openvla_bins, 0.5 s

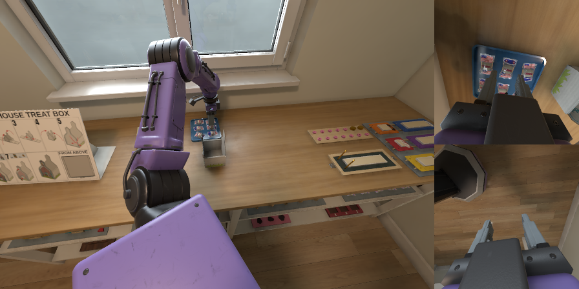R 440 370 214, 0 66 75, 98 -16 14, 60. L -33 -130 854, 0 66 75, 14 74 -65, 39. Base. Head 58 49. Camera 623, 0 -66 -75

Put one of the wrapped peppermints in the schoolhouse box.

128 128 128 128 128 128 162 130 147 148 128 136 137 106 128 128 128 128 128
